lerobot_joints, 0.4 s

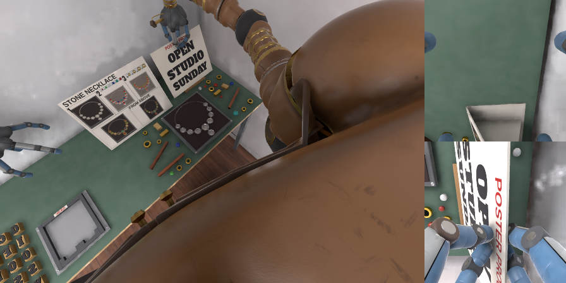R joints 39 76 -71 61 68 -98 56, 854 -400 233, 0 0 -100, 78 -62 0, 7, tips 0 -16 176, 10 0 179, 0 10 179, -17 -2 176. L joints 60 72 -84 84 82 -88 -111, 737 418 168, 2 -20 -98, 68 72 -13, 190, tips 0 105 179, 105 0 179, 0 -105 179, -105 0 179. Torso joints 451. Base. Camera 85 -35 812, 31 -25 -92, -61 -79 0
{"right_j1.pos": 39.4, "right_j2.pos": 75.8, "right_j3.pos": -71.3, "right_j4.pos": 60.9, "right_j5.pos": 68.2, "right_j6.pos": -98.2, "right_j7.pos": 55.9, "right_grip.pos": 4, "right_thumb_x.pos": 0.0, "right_thumb_y.pos": -16.3, "right_thumb_z.pos": 176.3, "right_index_x.pos": 10.4, "right_index_y.pos": -0.2, "right_index_z.pos": 178.7, "right_middle_x.pos": 0.4, "right_middle_y.pos": 10.3, "right_middle_z.pos": 178.5, "right_ring_x.pos": -16.9, "right_ring_y.pos": -1.7, "right_ring_z.pos": 176.5, "left_j1.pos": 60.5, "left_j2.pos": 72.3, "left_j3.pos": -84.4, "left_j4.pos": 83.8, "left_j5.pos": 82.1, "left_j6.pos": -87.5, "left_j7.pos": -110.9, "left_grip.pos": 97, "left_thumb_x.pos": 0.0, "left_thumb_y.pos": 105.1, "left_thumb_z.pos": 179.0, "left_index_x.pos": 104.9, "left_index_y.pos": 0.0, "left_index_z.pos": 178.8, "left_middle_x.pos": 0.0, "left_middle_y.pos": -104.9, "left_middle_z.pos": 178.8, "left_ring_x.pos": -104.9, "left_ring_y.pos": 0.0, "left_ring_z.pos": 178.8, "t1.pos": 451.3, "forward.pos": 0.0, "left.pos": 0.0, "turn_left.pos": 0.0}

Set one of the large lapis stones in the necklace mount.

{"right_j1.pos": 41.8, "right_j2.pos": 75.0, "right_j3.pos": -71.0, "right_j4.pos": 65.7, "right_j5.pos": 68.1, "right_j6.pos": -99.6, "right_j7.pos": 57.7, "right_grip.pos": 0, "right_thumb_x.pos": 1.0, "right_thumb_y.pos": 9.8, "right_thumb_z.pos": 158.3, "right_index_x.pos": -36.6, "right_index_y.pos": -0.2, "right_index_z.pos": 134.7, "right_middle_x.pos": 1.4, "right_middle_y.pos": -35.7, "right_middle_z.pos": 135.6, "right_ring_x.pos": 20.2, "right_ring_y.pos": 6.4, "right_ring_z.pos": 147.5, "left_j1.pos": 60.5, "left_j2.pos": 72.3, "left_j3.pos": -84.4, "left_j4.pos": 83.9, "left_j5.pos": 82.1, "left_j6.pos": -87.6, "left_j7.pos": -110.9, "left_grip.pos": 97, "left_thumb_x.pos": 0.0, "left_thumb_y.pos": 105.1, "left_thumb_z.pos": 179.0, "left_index_x.pos": 104.8, "left_index_y.pos": 0.0, "left_index_z.pos": 179.3, "left_middle_x.pos": 0.0, "left_middle_y.pos": -104.8, "left_middle_z.pos": 179.3, "left_ring_x.pos": -104.8, "left_ring_y.pos": 0.0, "left_ring_z.pos": 179.3, "t1.pos": 451.2, "forward.pos": 0.0, "left.pos": 0.1, "turn_left.pos": 0.0}
